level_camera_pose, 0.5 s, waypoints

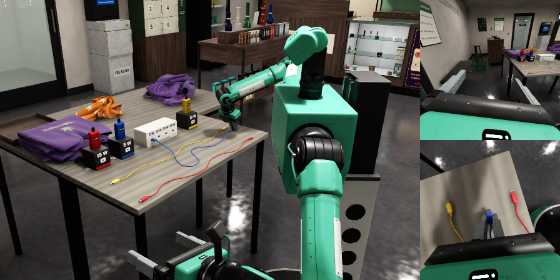R 132 719 1850, 29 91 29, 72 0 -70, 13. L -92 469 586, -77 7 64, 64 21 74, 110. Base. Camera 772, 0 39 92, 100 -1 0
R533680712529591529572500430013 L477617396423507564564521574110 B500500500

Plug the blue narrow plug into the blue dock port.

R512674696517591538592499460001
